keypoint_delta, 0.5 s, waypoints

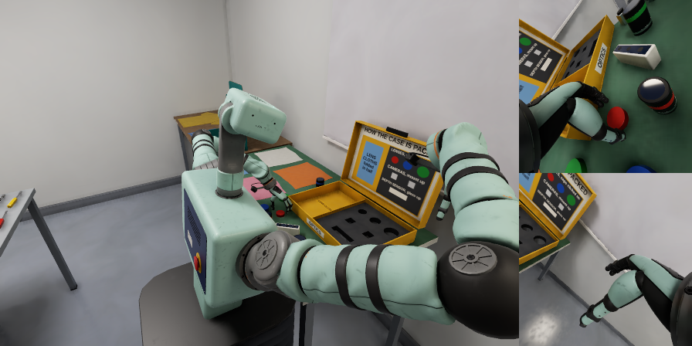R 425 374 505, 0 100 0, 90 0 43, 81, tips 13 -10 103, 18 89 104, 3 90 105. L 65 726 1028, 1 100 0, -90 1 43, 57, tips 13 -5 105, 18 -74 106, 3 -75 105. Base. Camera 1556, -2 46 89, 100 4 0

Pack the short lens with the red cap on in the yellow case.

R500500500500500501500500501 L500515498498501502506501498t500500500i500500500m500499500 B500500500
